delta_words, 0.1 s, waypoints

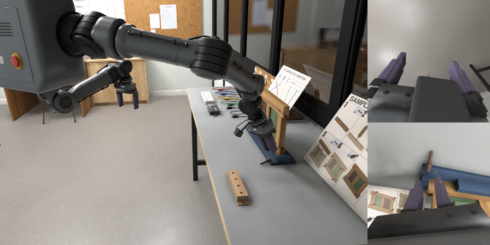R 315 509 986, 43 90 6, -41 13 90, 27. L -311 466 1445, 0 100 0, 87 0 -50, 94. Base. Camera 578, -1 37 93, 100 4 0

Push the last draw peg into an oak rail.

R down 10 near 4 tipaway 6 cw 21 tipleft 7 L right 0 B500500500
